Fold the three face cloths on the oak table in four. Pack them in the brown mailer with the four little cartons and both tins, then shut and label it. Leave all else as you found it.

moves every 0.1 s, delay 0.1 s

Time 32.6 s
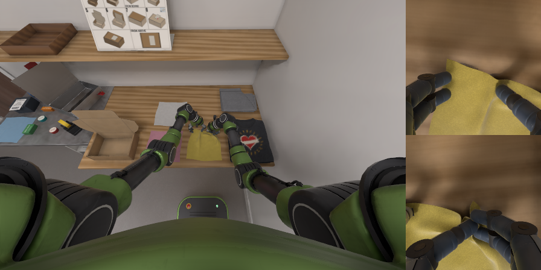C560 R520716381501598521600499500000t500497641i512505645m488506645e550646284 L491717386498600500600502501054t500536646i512465647m488465647e458633305 E500560

Lt500497500i500503500m500504500
L500503498t500496500i500503500
L500502498t500490498i500507499m500507499
Lt500499500i500501500m500501500
L500502498500500502500t500490498i500508498m500509498
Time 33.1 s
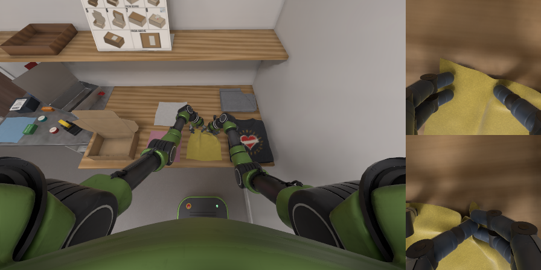C560 R520716381501598521600499500000t500497641i512505645m488506645e550646285 L491719386498600500600502501045t500532645i512469646m488469646e458632306 E500560

Lt500483496i500514497m500515497
L501502498t500478493i500518495m500518495
Lt500482494i500516496m500515496
L501499499t500491498i500509499m500509499
L501498499t500500503i500502502m500502502
